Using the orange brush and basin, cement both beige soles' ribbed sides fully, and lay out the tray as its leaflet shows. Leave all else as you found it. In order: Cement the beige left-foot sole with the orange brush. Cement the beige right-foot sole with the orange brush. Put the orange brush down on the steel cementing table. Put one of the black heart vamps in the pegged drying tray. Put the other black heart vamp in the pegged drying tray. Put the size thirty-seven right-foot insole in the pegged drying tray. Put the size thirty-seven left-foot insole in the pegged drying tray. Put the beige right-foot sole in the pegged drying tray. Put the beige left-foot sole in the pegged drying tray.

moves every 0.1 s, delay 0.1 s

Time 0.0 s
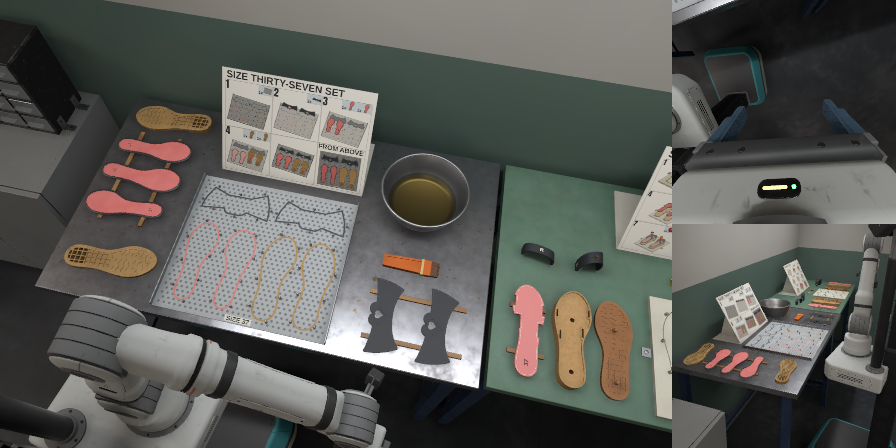C562 R507759278500600501592500461110e424664297

hold
R500497500
R500491500e500491500
R500483500e500482500
R500476500e500476500
R500472500e498476500
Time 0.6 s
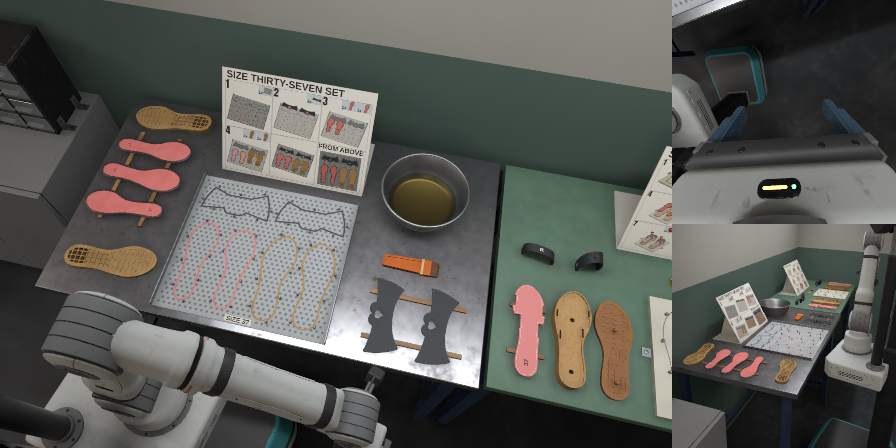C562 R507753278500600501592500461110e424658297

R500473500e498477500
R500477500e500478500
R500479500e501478500
R500480500e501478500
R500484500e502479499
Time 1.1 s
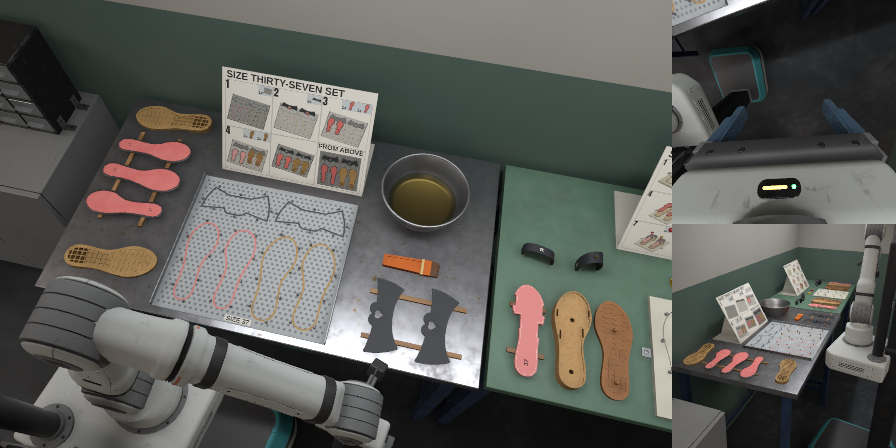C562 R507741278500600501592500461110e423647297

hold
hold
hold
hold
hold
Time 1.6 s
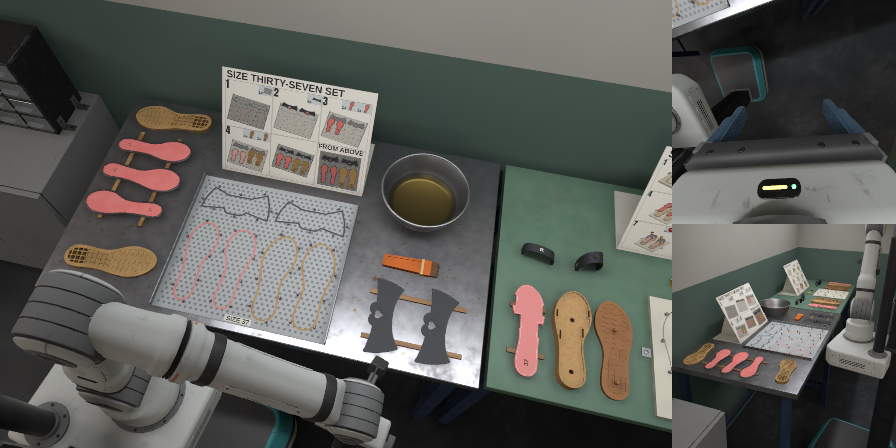C562 R507739278500600501592500461110e424644297

B500500501
B500500509
B500500524
R500500501 B500500545
B500500565
R500500502 B499499582
B500499594
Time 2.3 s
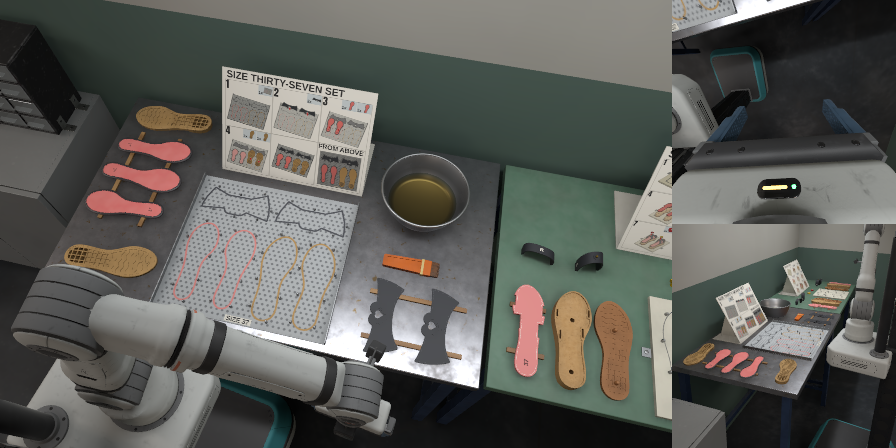C562 R508739288500600501595500468110e423644300

B500499601
B500498601
R500500500 B499498593
B500498579
B500498559
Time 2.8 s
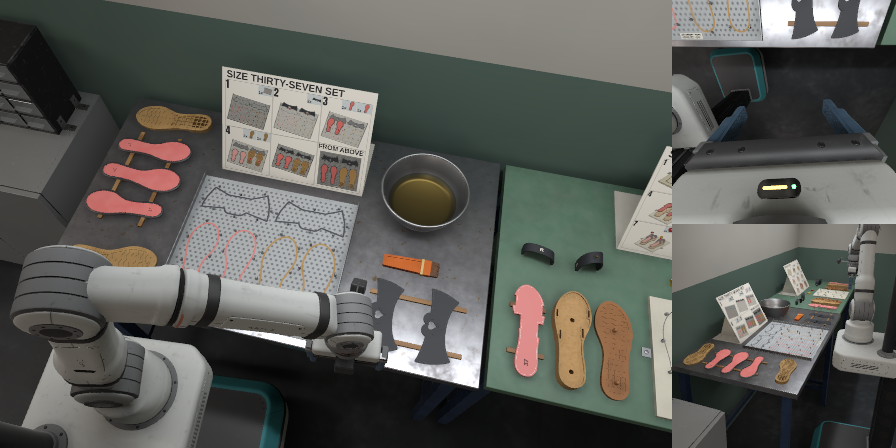C562 R504739316500600501600500492110e419644306

hold
R501500497
hold
R500499500
hold
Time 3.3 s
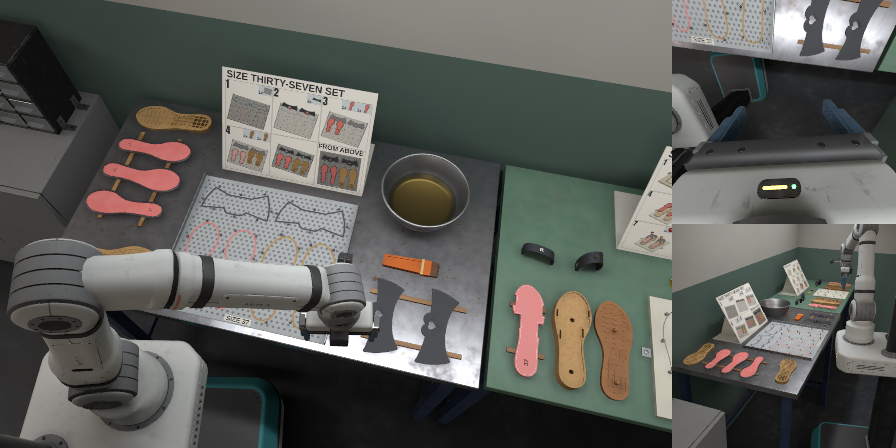C562 R502739321500600501600500498110e418644307

hold
hold
hold
hold
B500500500
B504500502
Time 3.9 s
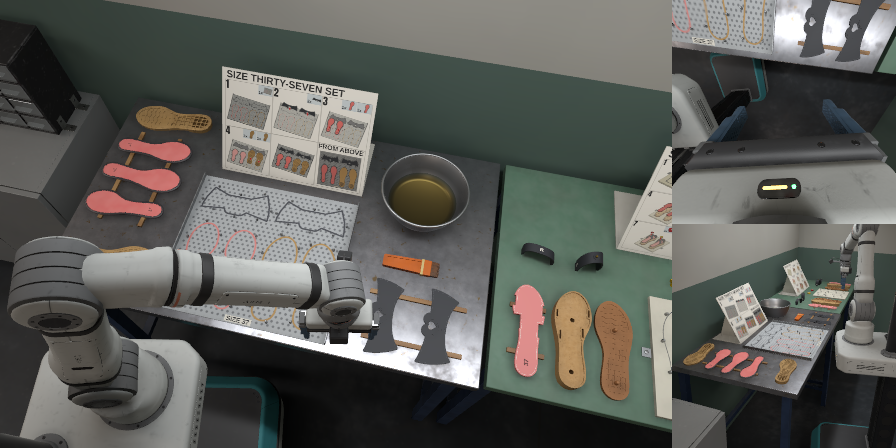C562 R502739322500600501600500498110e418644307

B513500506
B524500511
B535501519
B543501527
B547502534
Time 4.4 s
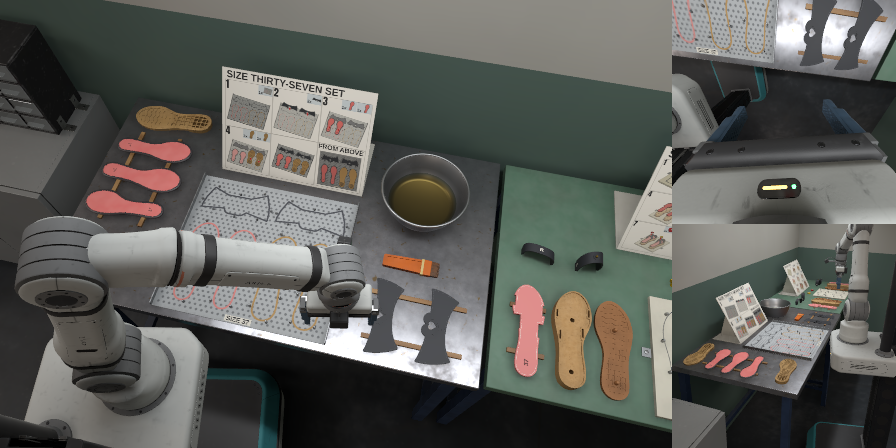C562 R502739337500600501600500499110e417644321

R500500502 B548503537
R500500500 B545503538
B538503535
B528503529
B516504521
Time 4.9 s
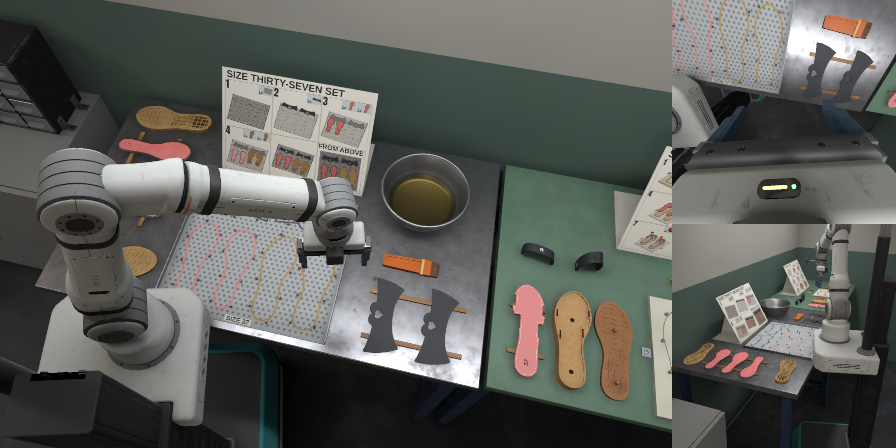C562 R499739364500600500600500506110e416644344

hold
hold
hold
R500500500
hold
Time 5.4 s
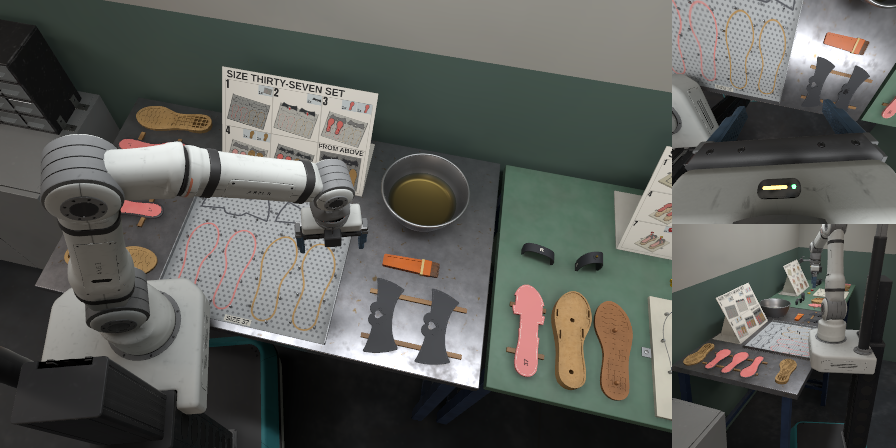C562 R498739368500600501600500508110e416644345

hold
R501501500500501500460 B500500500
R506504502500505499460
R513510504499511497460
R521516506499518495462
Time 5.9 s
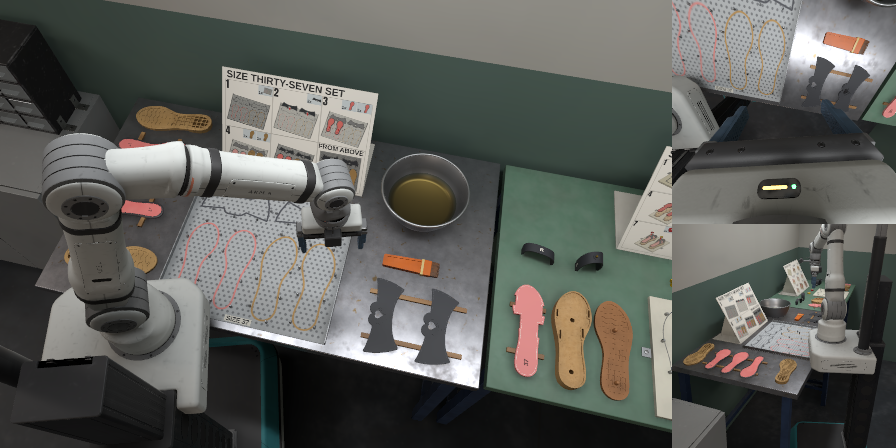C562 R500740368501600501600499503097e418644346

R527522509500523493500
R531524510500526492500
R531524510501527491500
R532524509502527491500
R531524509503527491500
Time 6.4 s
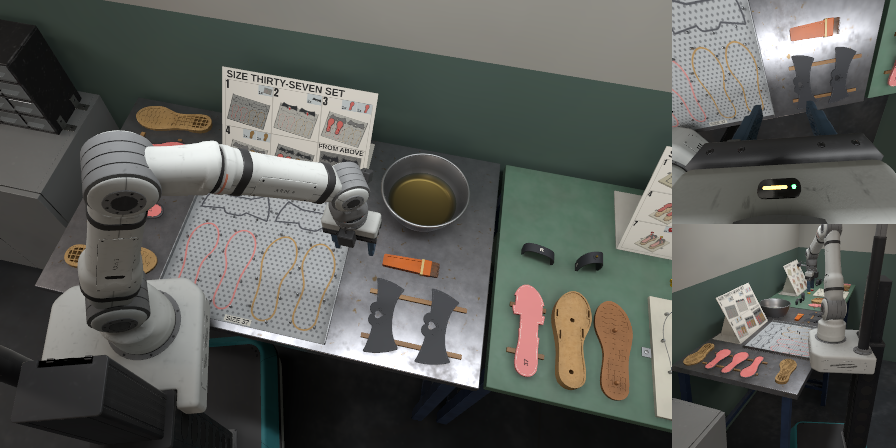C562 R514751373513599498591487461063e430649351

R532525510503527491500
R532524511504527491500
R531524510505527490500
R531524509505527490500
R531524509506526490500
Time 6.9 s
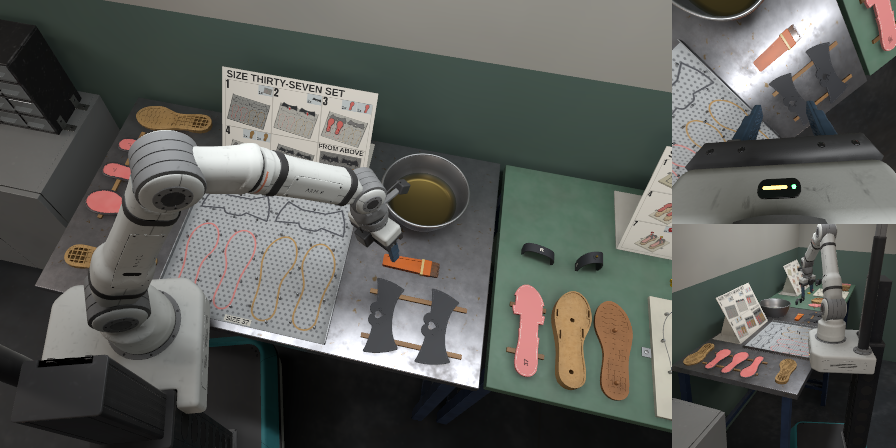C562 R532765378528596494556479420063e443657357

R532524510507526490500
R531524510508526490500
R531523510508526490500
R531523510509525489500
R531524510509525489500
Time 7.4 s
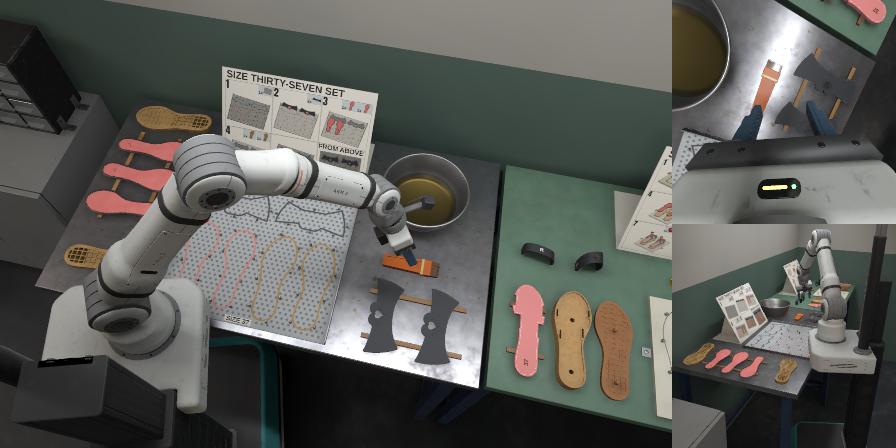C562 R548777384540591491511485402063e455667363

R530525509510524489500
R529526509510522490500
R519525506507515493500
R510522503504508496500
R503513501
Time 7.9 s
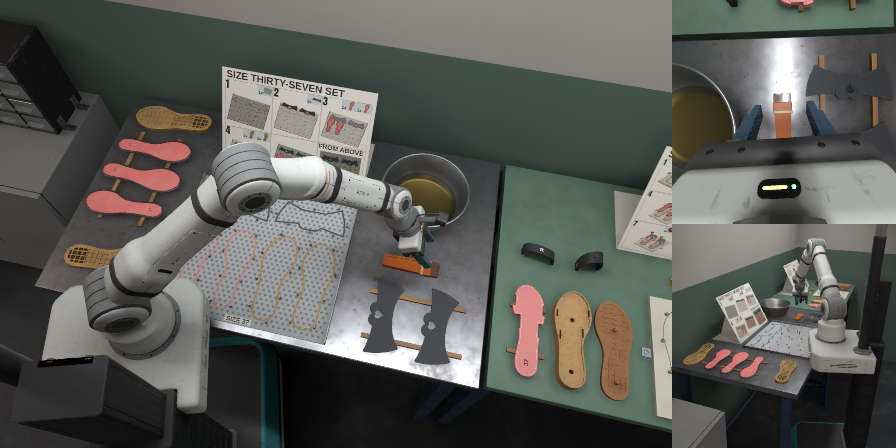C562 R559789387549587488479499402063e465679368

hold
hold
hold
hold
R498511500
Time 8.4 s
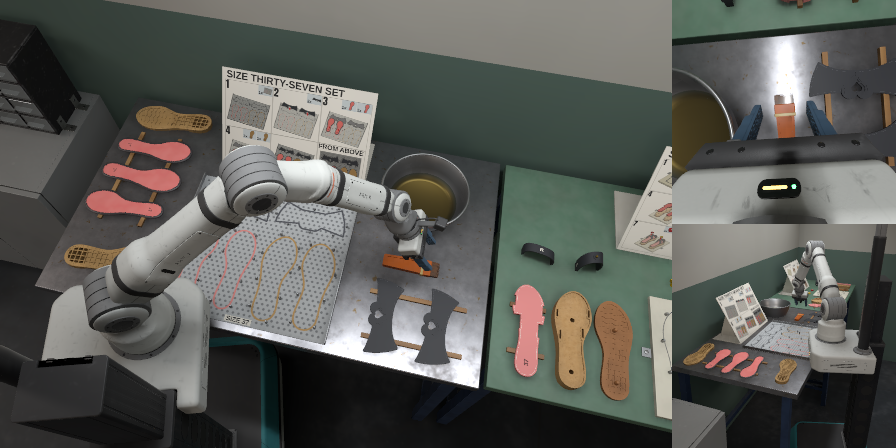C562 R560792387550586489478500403063e466680368

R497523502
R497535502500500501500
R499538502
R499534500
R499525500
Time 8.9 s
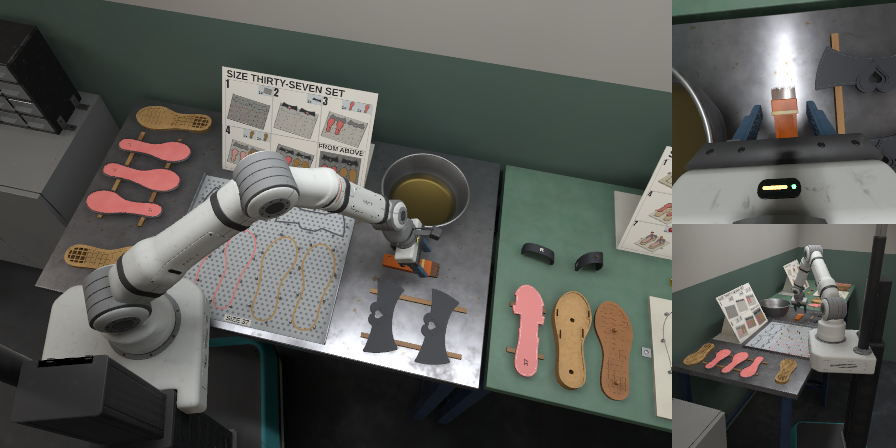C562 R559808388549586489477500403063e471689371

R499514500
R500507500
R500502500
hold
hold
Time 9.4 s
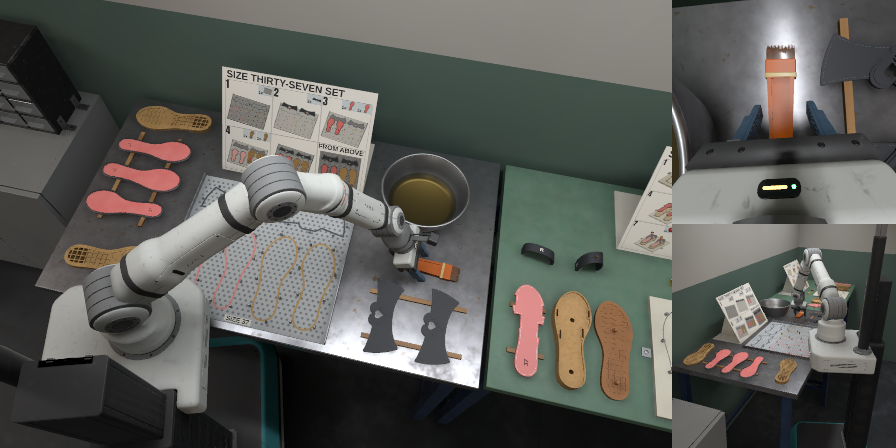C562 R559811388549586489478500403063e473691371

hold
R500492500
R501484499
R506476498500502500500
R514477496500503500500
R525487495500504500500
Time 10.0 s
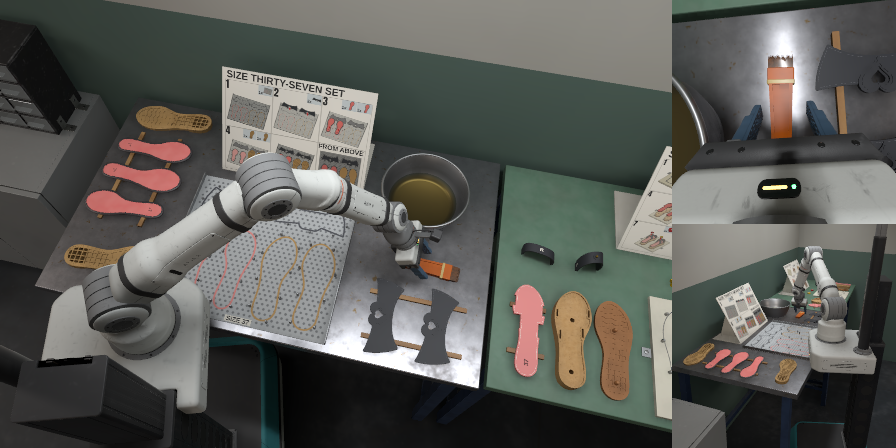C562 R563802387549586487475500403063e471688370

R531500493500505500500
R524511495500504500500
R514516497500503499500
R505517499500501499500
R501516499
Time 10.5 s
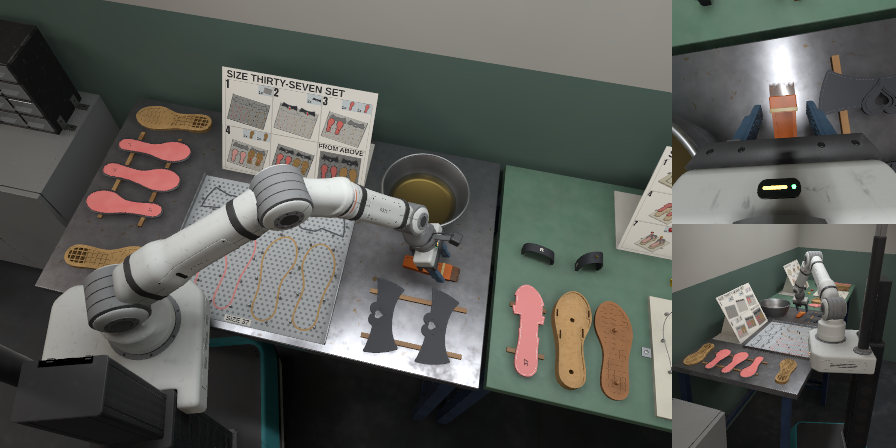C562 R571808385548586485470500405063e476697370

R501511500
R500506500
hold
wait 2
R500499500500500500467
hold
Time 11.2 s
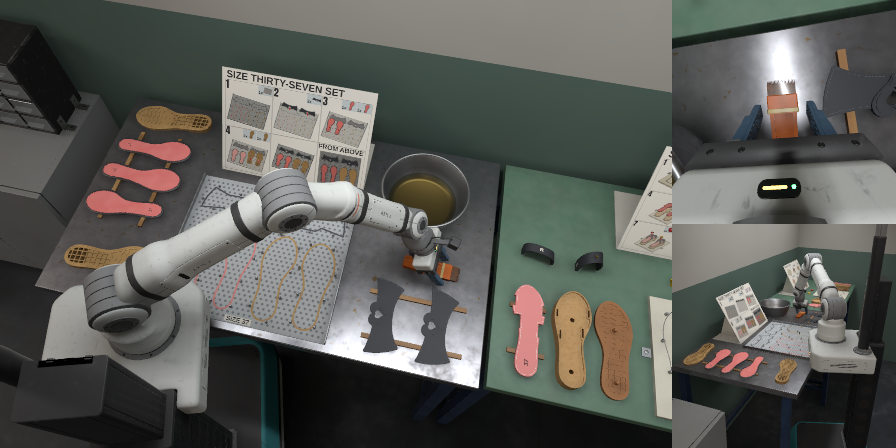C562 R571811385548586485470500405063e477699370

hold
R500500500
hold
hold
hold
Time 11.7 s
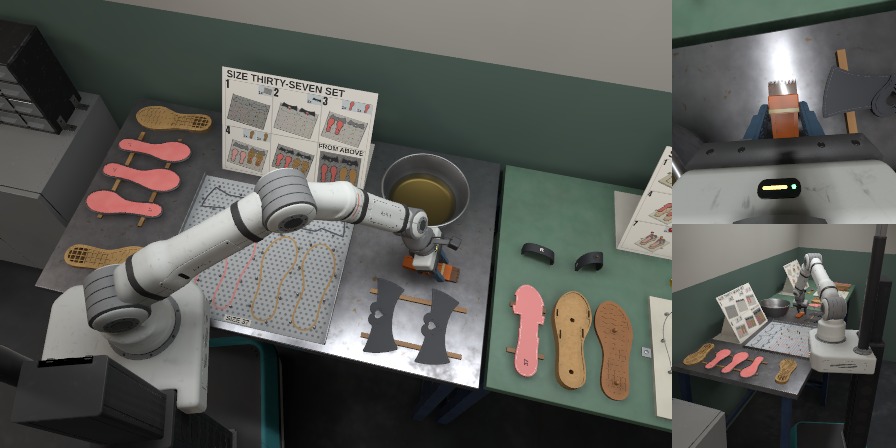C562 R571811385548586485470500405043e477699370

hold
R500489500
R500477500499498501500
R500466501494491503500
R499466501488483505500
R499470502485478507500
R499477502484476508500
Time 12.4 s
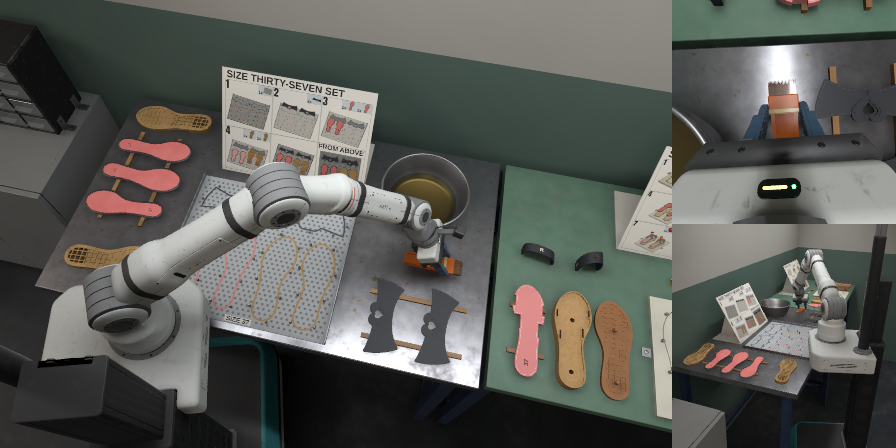C562 R571797386546587483491486401043e473691369

R499481503484476508500
R499482503484475508500
R499481504484475509500
R498482504484475510500
R499484506485476510500
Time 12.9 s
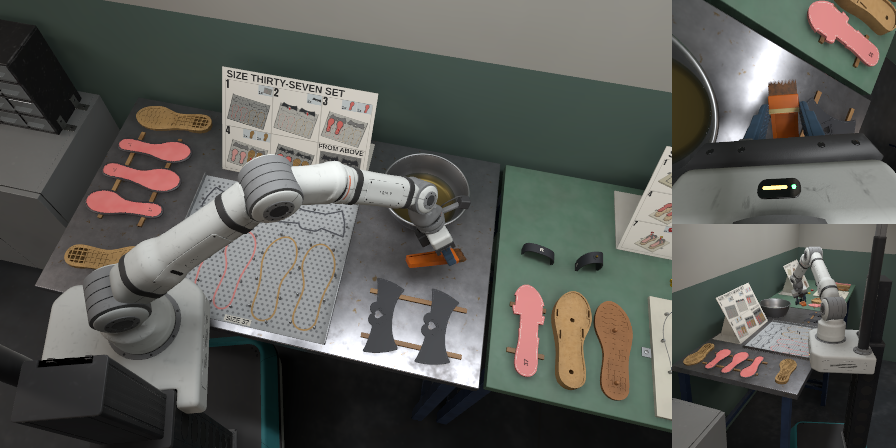C562 R570788387542588478532463413043e471688371

R498485507485476510500
R498485510486475510500
R497486512486475510500
R496488515486475510500
R496489517486475511500
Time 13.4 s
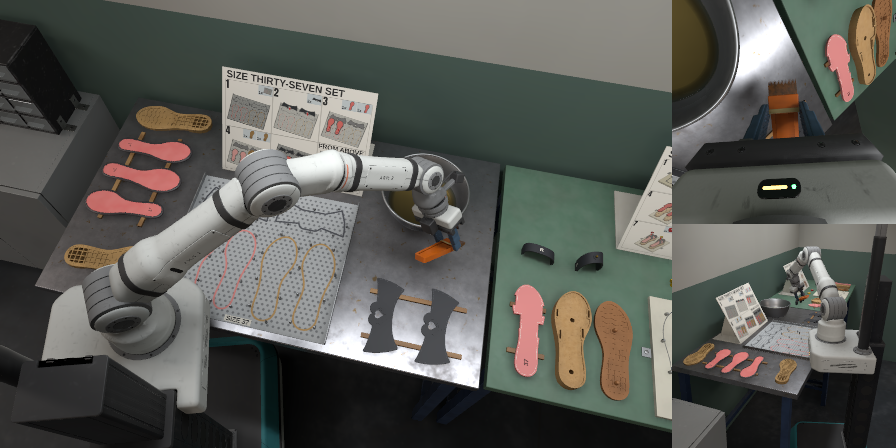C562 R569780393537589472574454451043e470689374

R496490520487475511500
R496491522487475511500
R495493525487475512500
R494494528488475512500
R494495529488475512500
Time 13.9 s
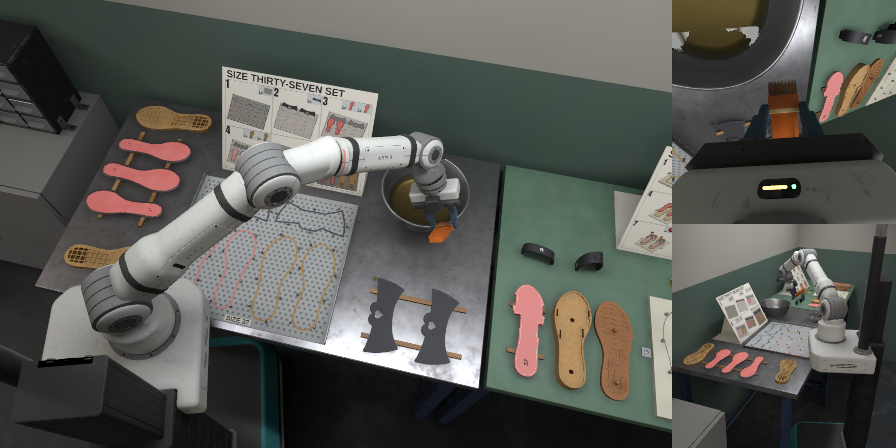C562 R566776405532589467594466500043e470694382

R494495529488475512500
R494497529488475513500
R494501529489476513500
R494511528489477513500
R495522525491478512500
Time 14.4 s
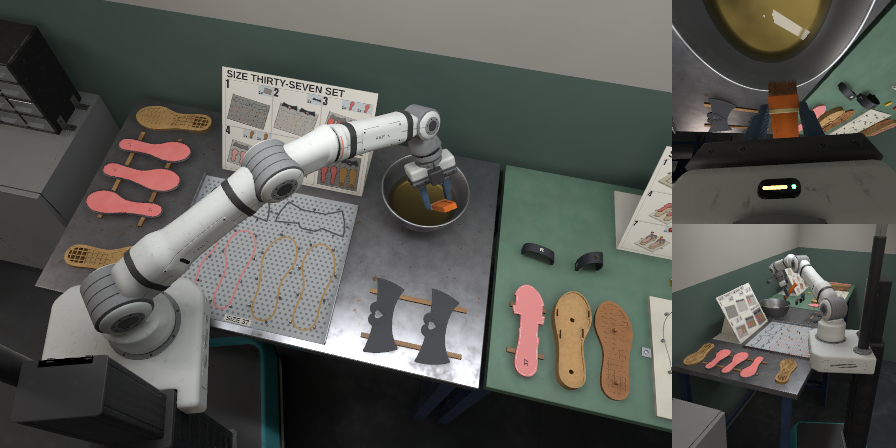C562 R562776420527588462589492545043e470707391

R497536517494485508500
R498543508497493504500
R499543501
R500538500
R500529500
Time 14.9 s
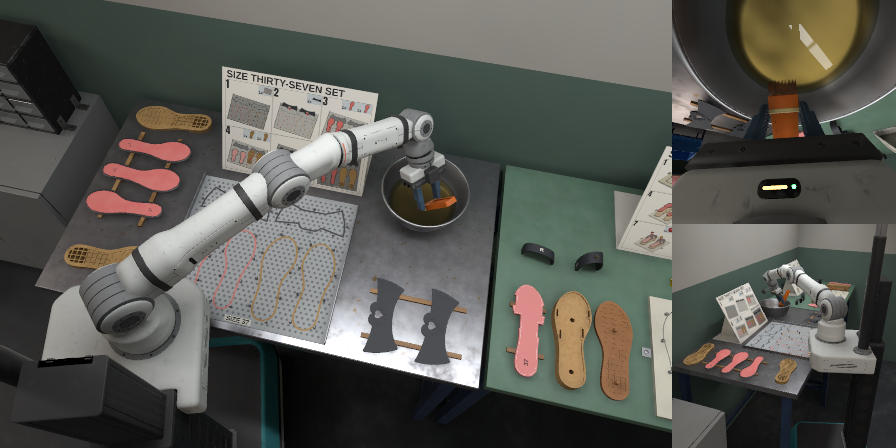C562 R561796424526588461582502557043e473721395

R500522500
R501511500
hold
hold
R499499500
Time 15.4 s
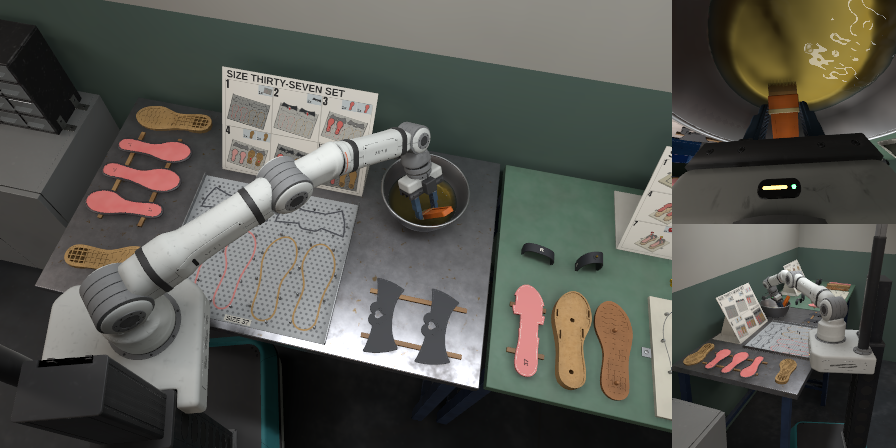C562 R562802424526588461582501557043e473725396

hold
R500498500
R500489500
R500478500
R500463500
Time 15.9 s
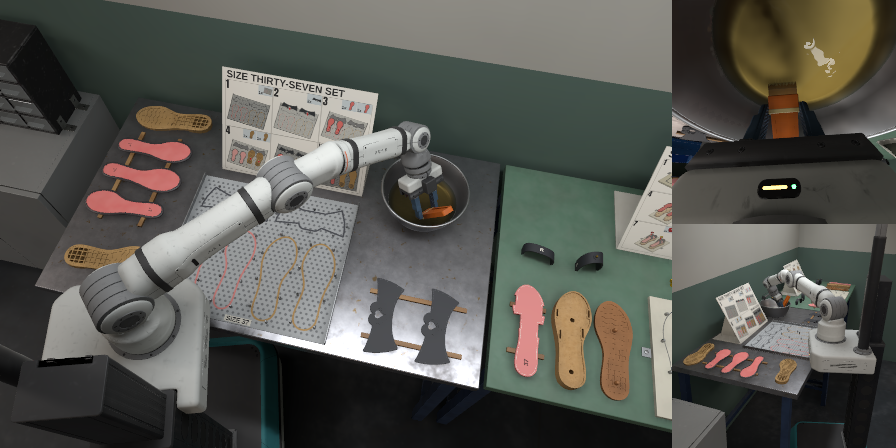C562 R562799424526588461582501557043e473722396

R499452500
R493447502500498501500
R485450504501495502500
R470461508501490504500
R458473512502486506500
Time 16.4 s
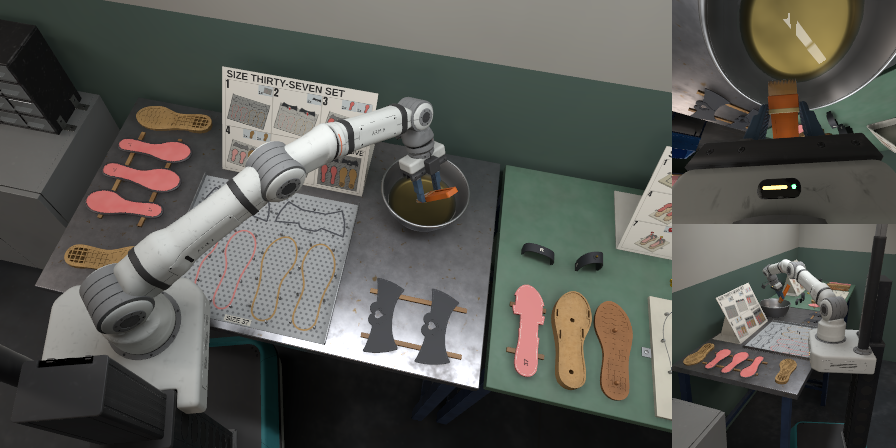C562 R556774426526589464578503563043e467702394

R450484515502483506500
R448489515502482506500
R447491515502482506500
R447491515502482506500
R447492515503482506500
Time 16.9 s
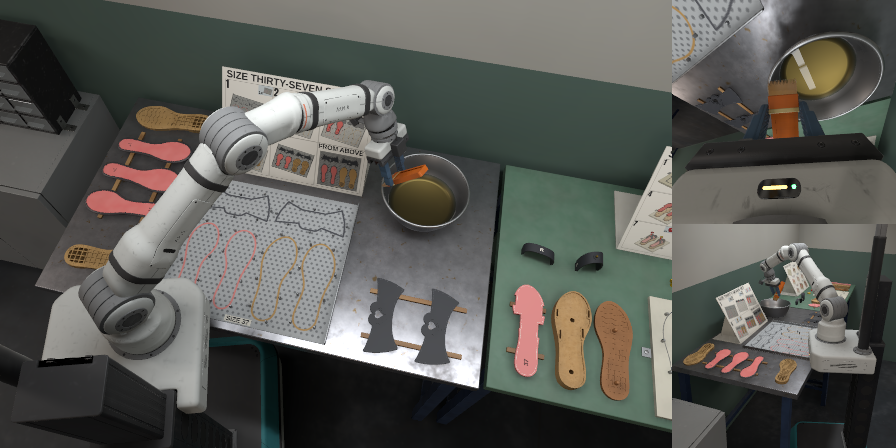C562 R532768433527593474556506582043e449677391

R447492515503481505500
R448492515502481504500
R447493515502481504500
R447494516502481503500
R447495516502481503500
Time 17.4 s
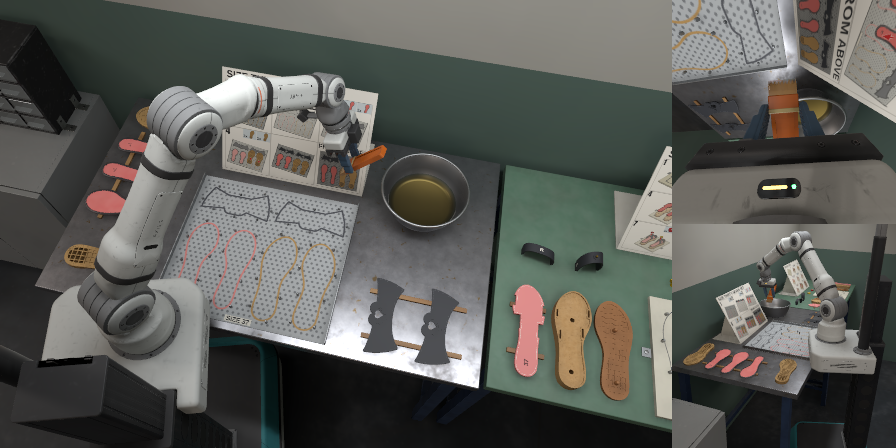C562 R502764441527595488522506597043e433663387

R447496515502481502500
R447498515502481502500
R447498515503481501500
R447499516503481501500
R447500516502481500500
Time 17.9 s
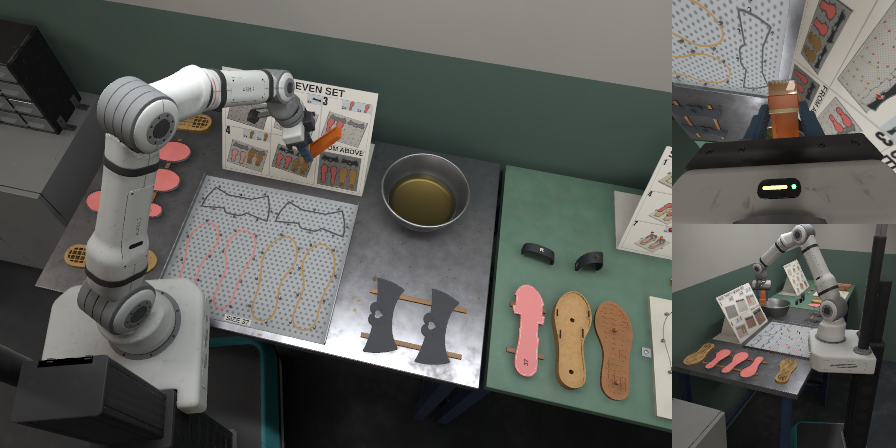C562 R475763449527596502488502599043e418655382

R448501516502480500500
R447502515502480499500
R447502515502481499500
R447503515502481498500
R448502516503481498500
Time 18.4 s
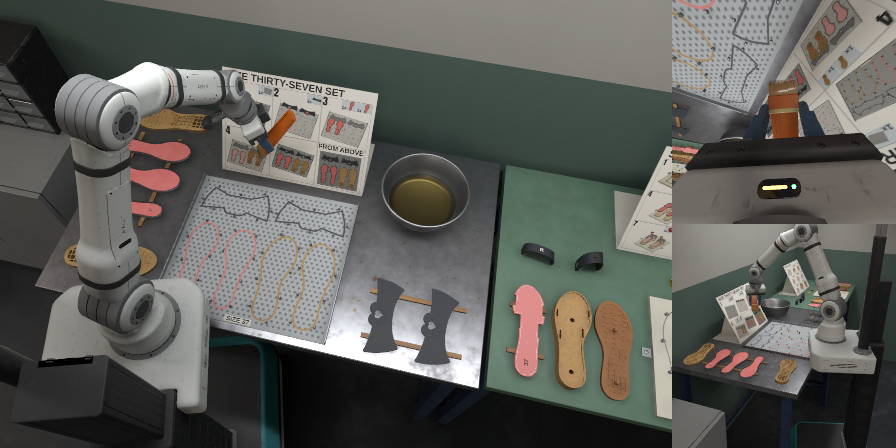C562 R450764456527595513458500591043e407651380

R448502515503481497500
R450502514502482497500
R459502512501486497500
R472501509501490498500
R486500504
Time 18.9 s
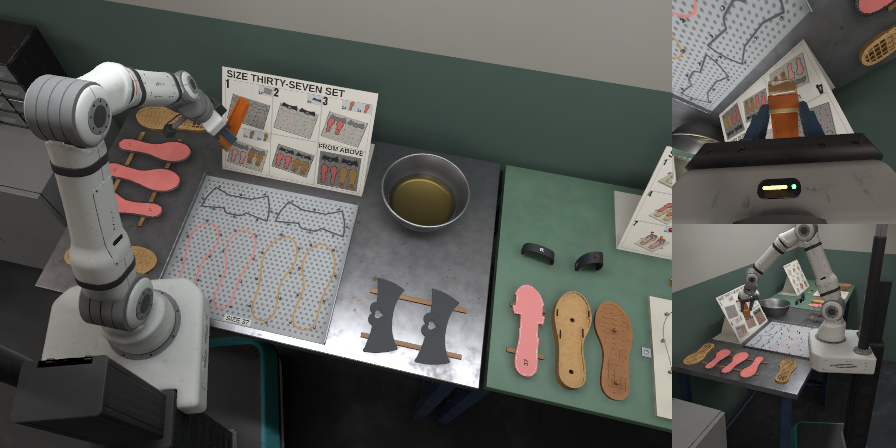C562 R425765463527593525432500574043e398650380

R495500501501498500500
R500500500
hold
hold
hold
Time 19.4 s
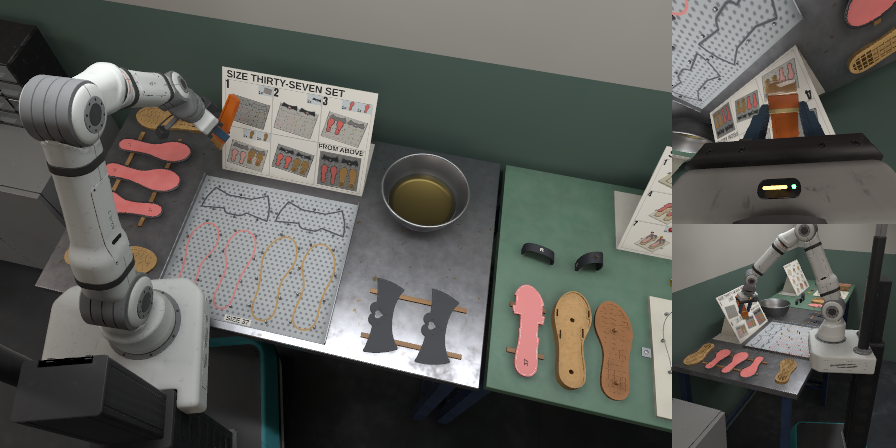C562 R424765464527593526431500572043e398649379

R493504506501501498500
R484510514503502495500
R474517524505504492500
R468521531506505489500
R467524536507505488500
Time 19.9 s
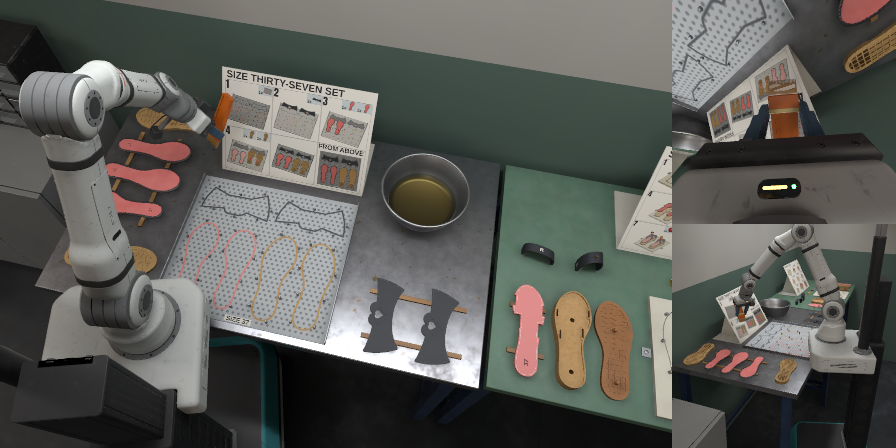C562 R415771472538588529435503576043e392654389

R470525540508505488500
R477525544509505488500
R483524547509505488500
R489524550509505488500
R494524550509505489500
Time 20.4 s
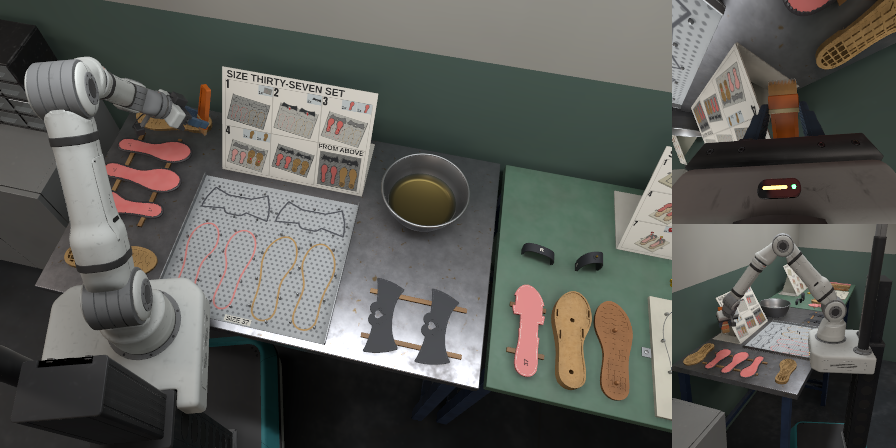C562 R404783492556575536442505581043e380673412

R498525542508504491500
R499526531506502493500
R499524516503501496500
R500520506
R501511500
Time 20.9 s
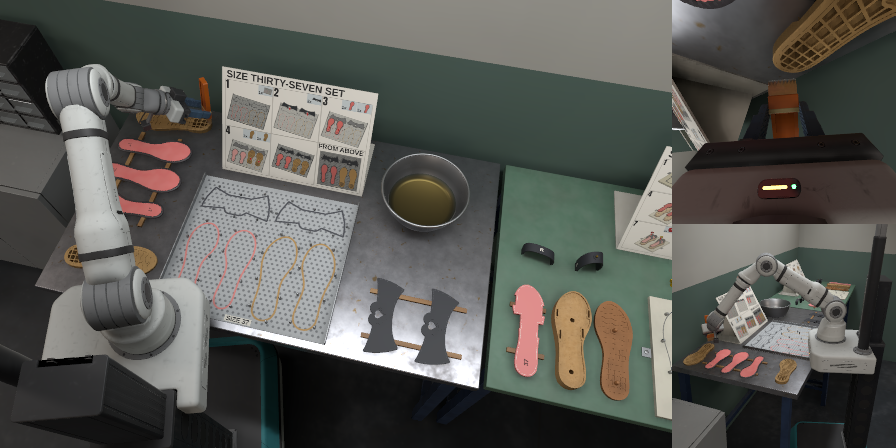C562 R402797509567563539447504585043e375691424

R502504499501500500500
R501500499
hold
hold
R500501500
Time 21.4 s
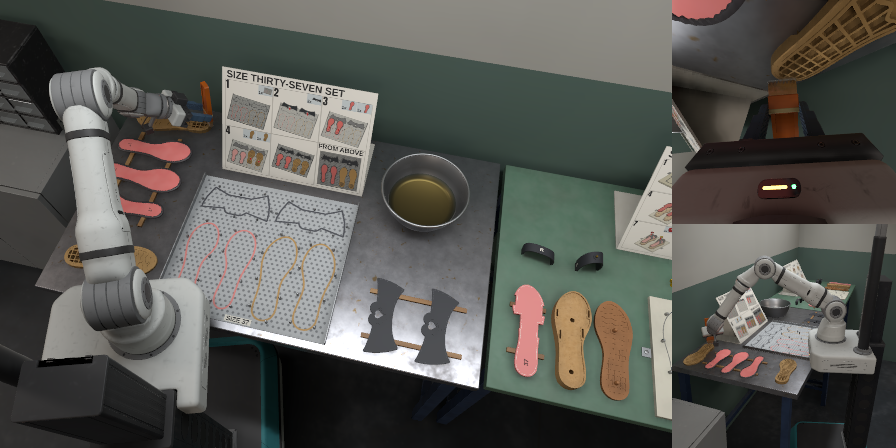C562 R402798508567563540447503585043e375691425

R500502500
hold
hold
R494501511
R487502522
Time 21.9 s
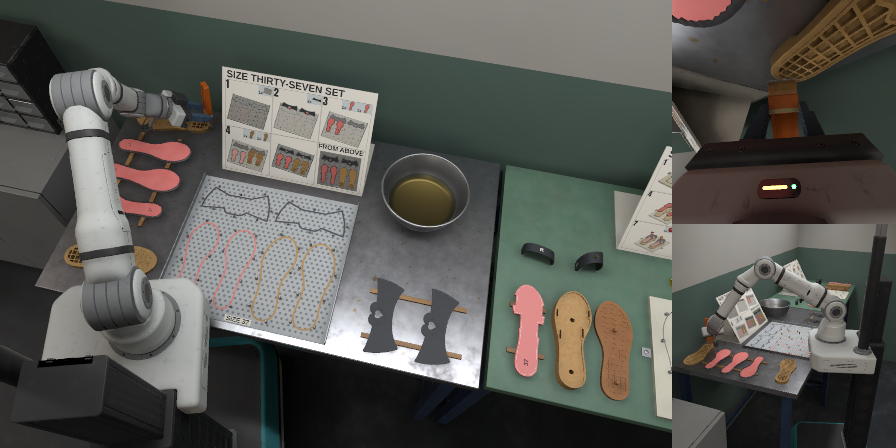C562 R402798509567563540447503585043e375692425

R482502530499500499500
R484501525499500499500
R496501501
R510500475501500501500
R519499458
